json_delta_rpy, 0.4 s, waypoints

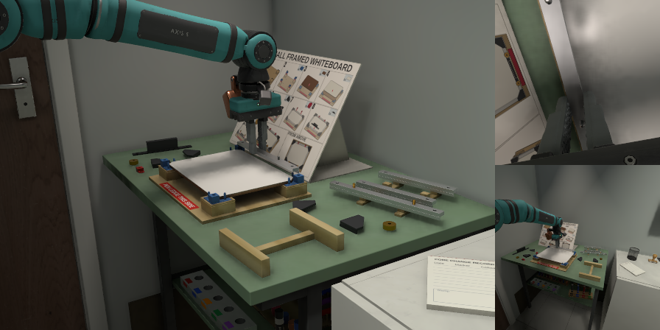R 787 -37 866, 0 -1 -100, -100 10 0, 14. Base. Camera 58 -1116 1258, 52 80 -32, 83 -56 -5

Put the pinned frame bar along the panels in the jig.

{"arm": {"position": {"x": -0.1, "y": 0.0, "z": -11.9}, "rotation": {"roll": 0.4, "pitch": 0.3, "yaw": -0.2}, "grip": 0.00}, "base": {"forward": -0.1, "left": 0.1, "turn_left": 0.0}}
